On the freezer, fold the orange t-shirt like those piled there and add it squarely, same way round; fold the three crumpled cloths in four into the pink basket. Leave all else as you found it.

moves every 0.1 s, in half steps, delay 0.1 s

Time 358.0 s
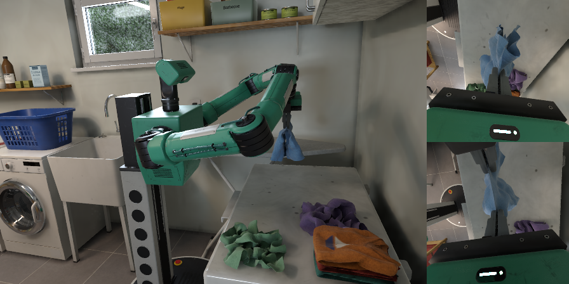C515 R568566536507596527597500476002e522549447 L573566557494597475597500476002e553531660

hold
hold
L497498500
hold
hold
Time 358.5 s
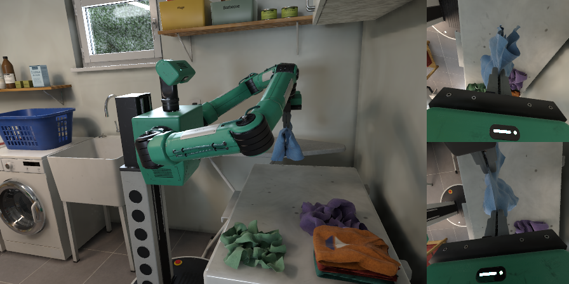C515 R568566536507596527597500476002e522549447 L573566557494597475597500476002e553531660

hold
hold
hold
hold
hold
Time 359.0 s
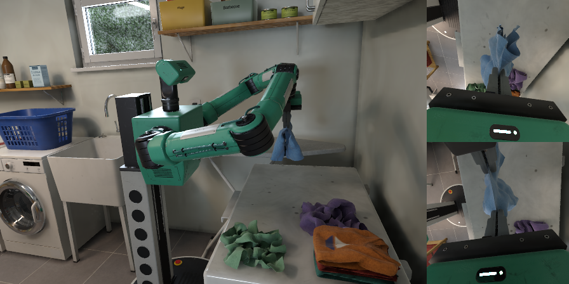C515 R568566536507596527597500476002e522549447 L573566557494597475597500476002e553531660

hold
hold
hold
hold
hold
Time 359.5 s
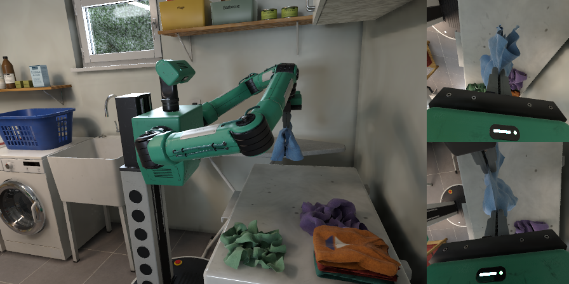C515 R568566536507596527597500476002e522549447 L573566557494597475597500476002e553531660

hold
hold
hold
hold
B500500504
B500500510
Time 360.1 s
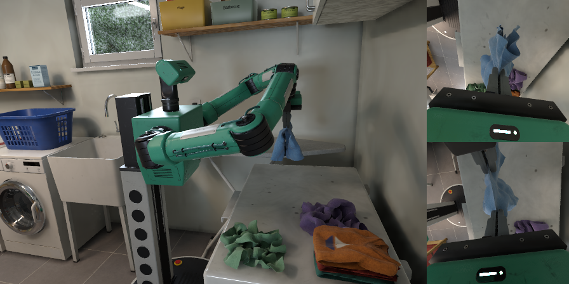C515 R568566536507596527597500476002e522549447 L573566557494597475597500476002e553531660

B500500517
B500500524
B500500531
B500500538
B500500544
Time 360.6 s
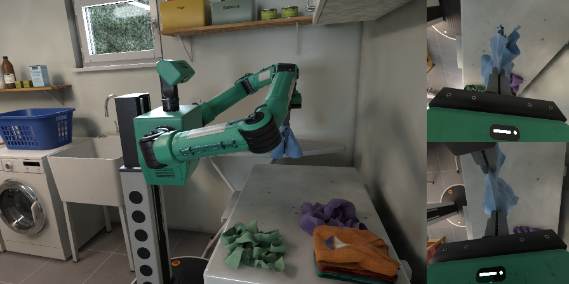C515 R569566545505596527599500483002e530549453 L573566567496597475599500483002e546531667

B500500550
B500500556
B500500562
B500500567
B500500571
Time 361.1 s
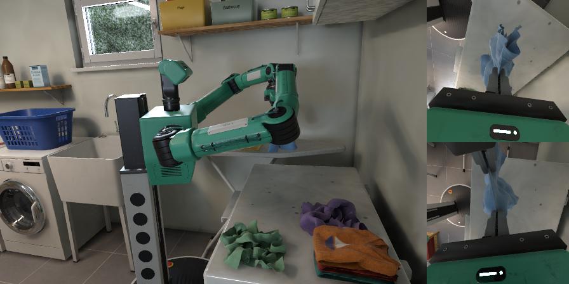C515 R571566570500596528600500502002e549549472 L570566592500597474600500502002e525531686

B500500575
B500500579
B500500582
B500500584
B500500586
